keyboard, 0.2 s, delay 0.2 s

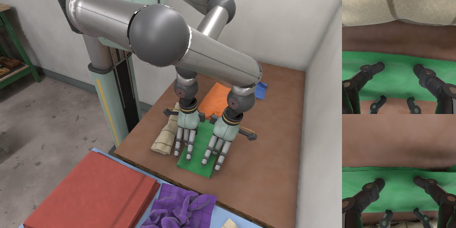R 159 604 452, -14 99 6, -40 0 -92, 44, tips 0 -31 145, 23 103 129, 0 30 147, -23 103 129. L 70 605 488, 13 99 -5, 41 -1 91, 44, tips 0 32 145, 23 -100 131, 0 -30 146, -23 -101 131. Base. Camera 1429, -1 70 71, 100 2 0

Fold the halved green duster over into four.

R> x1
